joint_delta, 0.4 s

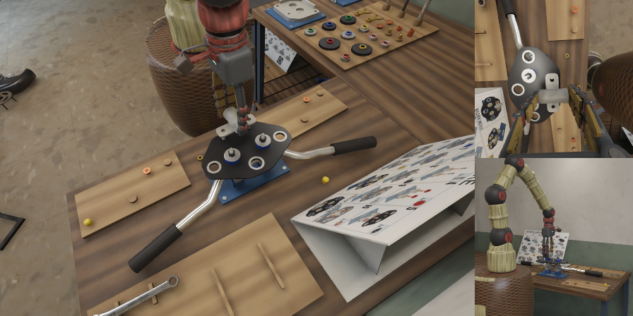R joints 8 -9 35 113 0 41 -100, 433 -56 1016, 0 0 -100, -100 -4 0, 63. Torso joints 245. Camera 807 -197 1422, -54 20 -82, 43 90 -7

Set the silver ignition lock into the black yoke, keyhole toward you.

R504507505497500491496491
